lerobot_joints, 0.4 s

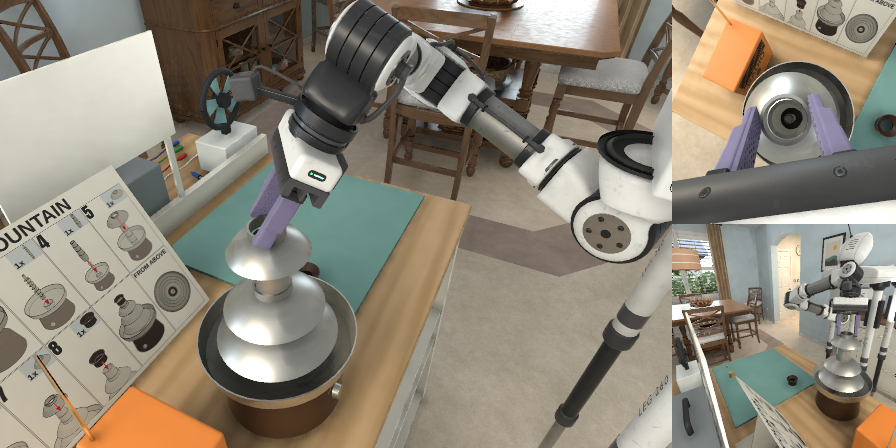R joints 18 108 -61 110 -89 92 56, 621 334 335, 39 35 -85, 65 -76 -1, 45. Torso joints 643. Base. Camera 351 648 654, 38 -69 -62, -87 -49 0
{"j1.pos": 18.3, "j2.pos": 107.8, "j3.pos": -60.7, "j4.pos": 110.2, "j5.pos": -88.6, "j6.pos": 92.1, "j7.pos": 55.5, "grip.pos": 41, "t1.pos": 643.2, "forward.pos": 0.0, "left.pos": 0.0, "turn_left.pos": 0.0}

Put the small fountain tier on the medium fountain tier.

{"j1.pos": 18.4, "j2.pos": 107.4, "j3.pos": -61.1, "j4.pos": 110.7, "j5.pos": -89.0, "j6.pos": 91.7, "j7.pos": 55.8, "grip.pos": 27, "t1.pos": 643.2, "forward.pos": -0.1, "left.pos": 0.0, "turn_left.pos": 0.0}
